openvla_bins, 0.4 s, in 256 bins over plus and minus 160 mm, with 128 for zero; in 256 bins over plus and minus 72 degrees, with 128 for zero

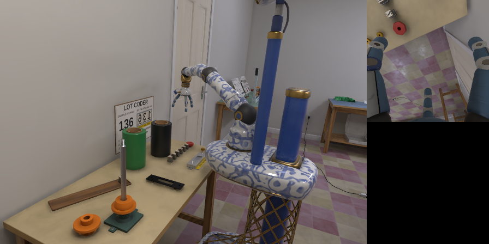R 2 -109 1764, -8 95 31, -20 -32 93, 142, tips 0 -82 147, 71 41 146, -71 41 146. Base. Camera 651, 6 -96 -28

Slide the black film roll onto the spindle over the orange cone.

128 128 128 128 128 128 255 128 128 128 128 128 128 128 128 128 124 182 128
